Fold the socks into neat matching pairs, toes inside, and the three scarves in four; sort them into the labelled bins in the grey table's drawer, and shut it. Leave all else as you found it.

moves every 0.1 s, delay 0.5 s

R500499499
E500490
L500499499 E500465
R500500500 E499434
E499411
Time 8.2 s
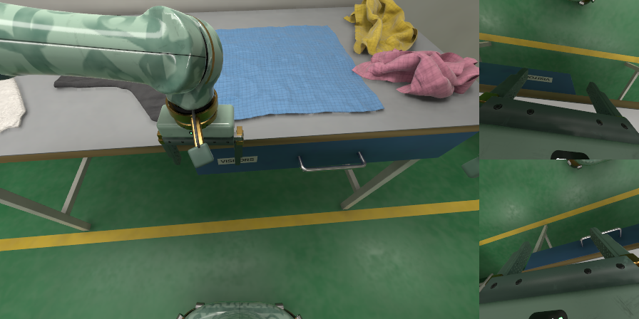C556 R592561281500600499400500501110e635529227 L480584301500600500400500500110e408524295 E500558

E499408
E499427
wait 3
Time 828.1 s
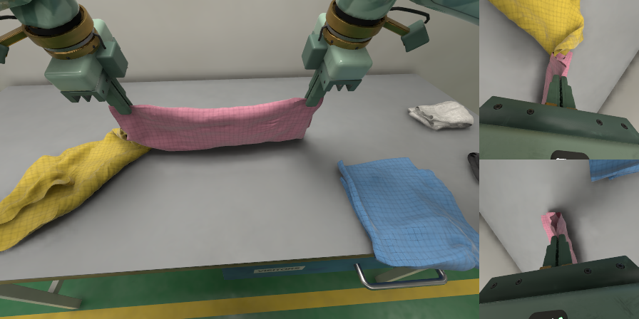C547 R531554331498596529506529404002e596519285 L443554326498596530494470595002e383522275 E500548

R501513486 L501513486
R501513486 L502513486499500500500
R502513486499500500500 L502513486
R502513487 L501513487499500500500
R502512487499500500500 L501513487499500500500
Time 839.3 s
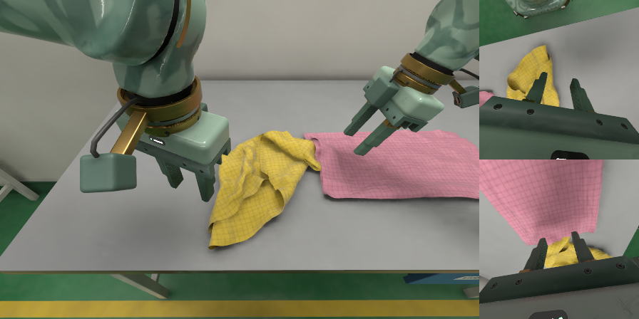C547 R554570320474597500500500400046e618535269 L481562287499600500407499538044e411497282 E500548

R502513500 L511511493500494499500
R502511500500501500500 L510509494500495500500
R501506500 L506505496
hold
hold
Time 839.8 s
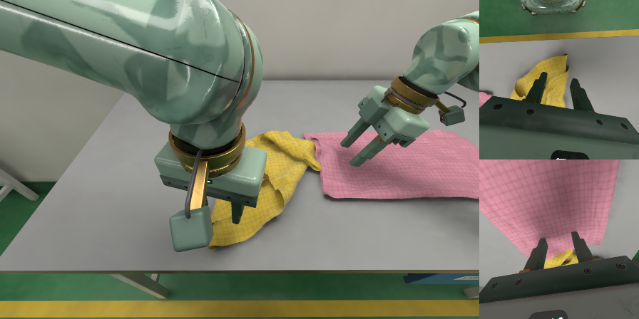C547 R556579321474597500500500400046e619539268 L490570282499600500403500523044e421498286 E500548

hold
hold
R500500499
R500501499
R500502500
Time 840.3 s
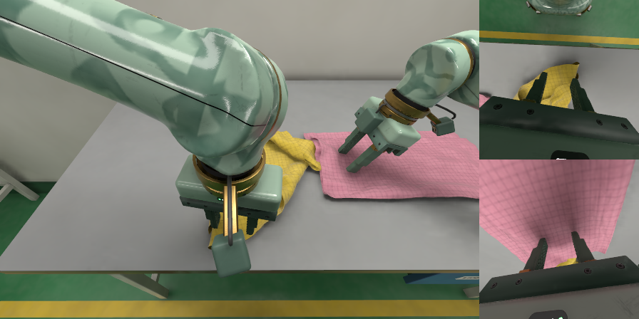C547 R557583321474597500500500400046e619541267 L493574280500600500402500517044e425498287 E500548

R500502500
R500502499
R500502499
hold
R500501500
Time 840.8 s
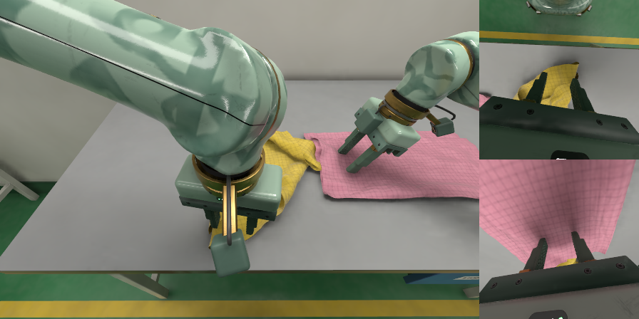C547 R557584321474597500500500400046e619541267 L493574280500600500402500518044e425498287 E500548

hold
R500501499
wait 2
L501500500500497500500
R500502500 L502501501500494500500
L502502501500492500500
L502503501500491500500
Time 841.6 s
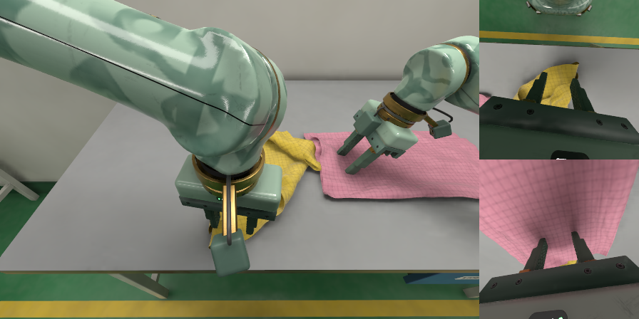C547 R557585321474597500500500400046e619542267 L493574280500600500402500518044e425498287 E500548

L503504501500490500500
L503505501500489500500
L502506501500489500500
L501507501501489500500
L501508500501488500500
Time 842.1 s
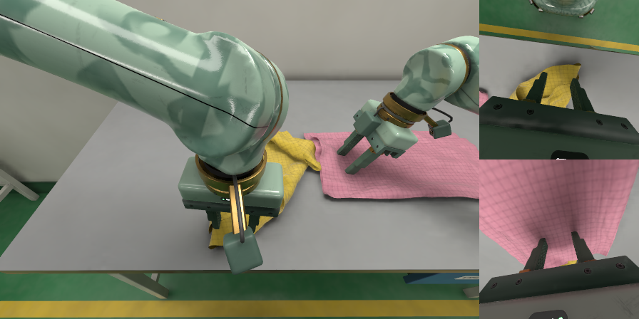C547 R557585321474597500500500400046e619542267 L494575281500600500400500506044e426497287 E500548

L501508500500489499500
L501508500500492499500
L500508500500495500500
R500502499 L500508500
L500507500
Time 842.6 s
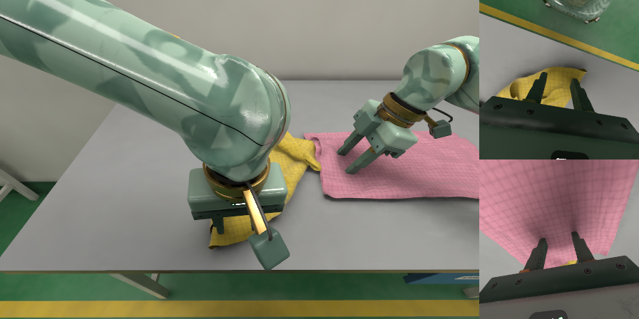C547 R557585321474597500500500400046e619542267 L495579281500600500401500484044e429496287 E500548

L500504499
hold
hold
hold
L500500500
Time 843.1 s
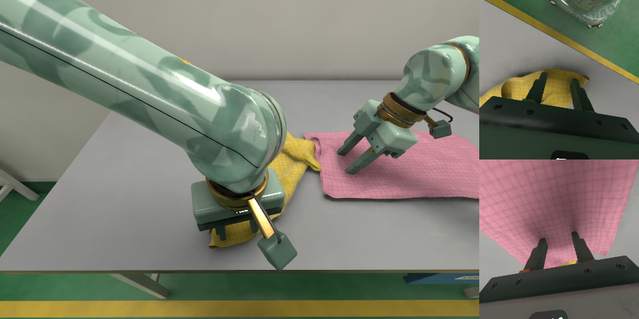C547 R557585321474597500500500400046e619542267 L495583281500600500403500476044e430498287 E500548

L500501500
hold
L500501500500499500497
hold
L500501499500500500500
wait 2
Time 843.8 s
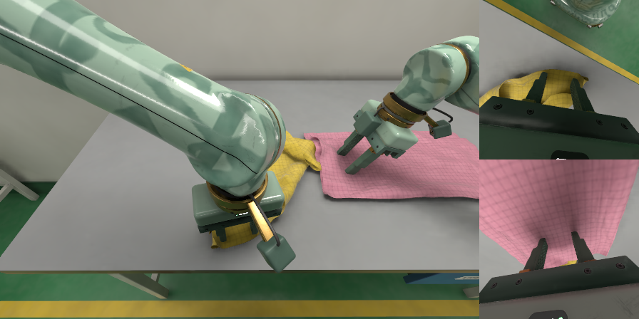C547 R557585321474597500500500400046e619542267 L495584281500600500403500476044e431498288 E500548

L500501500
hold
L500501500
hold
L500501500500500500496
hold
L500501500
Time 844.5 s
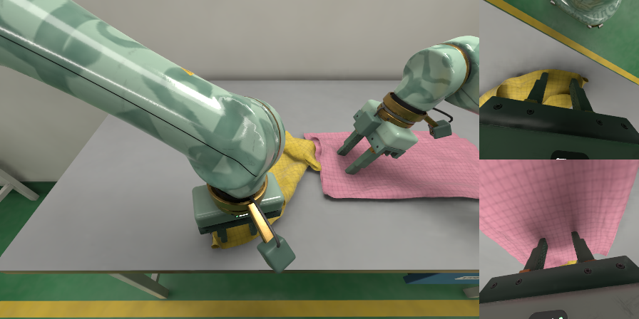C547 R557585321474597500500500400046e619542267 L496585281500600500403500476040e431498288 E500548

hold
L500502500500500499495
hold
L500501500
L501501500500500500500
L501501500500500500496
hold
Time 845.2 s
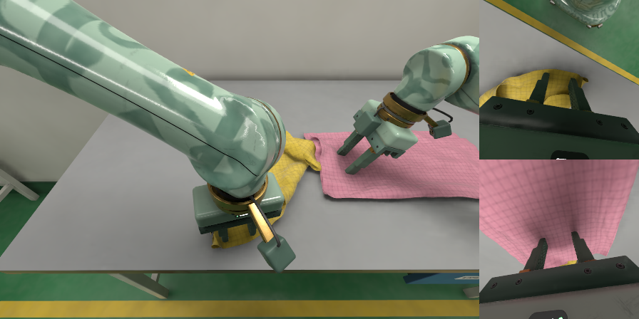C547 R557585321474597500500500400046e619542267 L495585281500600500403500476032e431499288 E500548

L500501500
hold
L500502500500500499496
hold
hold
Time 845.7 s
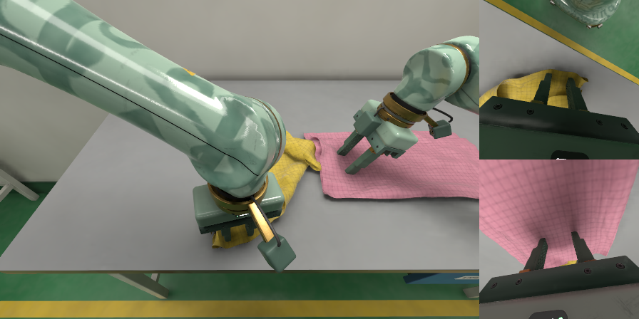C547 R557585321474597500500500400046e619542267 L495585281500600500403500476028e431498288 E500548

L500501500
L500501500500500500495
hold
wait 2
L501502500500500500496
hold
